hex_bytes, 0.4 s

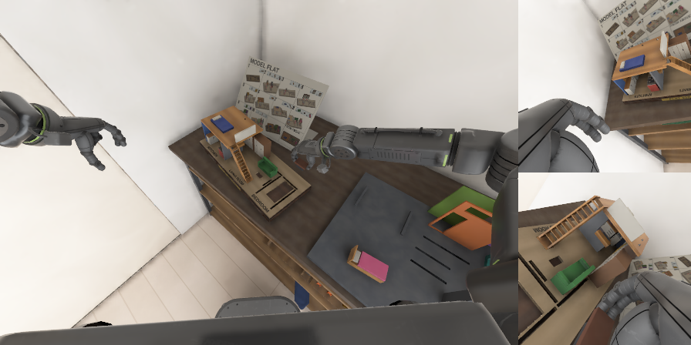R 151 512 442, 3 99 12, -73 -6 68, 41, tips 13 11 105, 19 65 105, 5 65 105, -8 35 47, -19 35 43. L -332 311 295, 0 100 0, -11 0 -99, 60, tips 13 -3 105, 20 -75 105, 5 -75 105, -8 -33 56, -18 -33 50. Base. Camera 639, 0 79 61, 100 0 0

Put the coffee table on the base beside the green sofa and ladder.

AE4B5E8247B4780901AC88008008008008008008008008008008008008008008007FC802801800800800417800800800800800800800800800800800800800800800800800800
